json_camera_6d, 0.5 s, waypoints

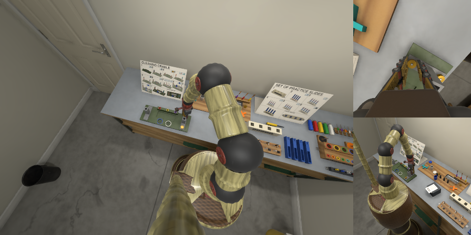R 78 -15 1056, 0 39 92, 29 88 -37, 26. Base. Camera 1015, 0 -39 -92
{"arm": {"position": [0.078, -0.015, 1.056], "rotation": [0.958, -0.264, 0.113, 0.288, 0.882, -0.374], "gripper": 0.026}, "base": [0.000, 0.000, 0.000]}

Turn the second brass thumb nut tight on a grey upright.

{"arm": {"position": [0.078, -0.014, 1.056], "rotation": [0.637, 0.710, -0.299, -0.771, 0.588, -0.246], "gripper": 0.000}, "base": [0.000, 0.000, 0.000]}
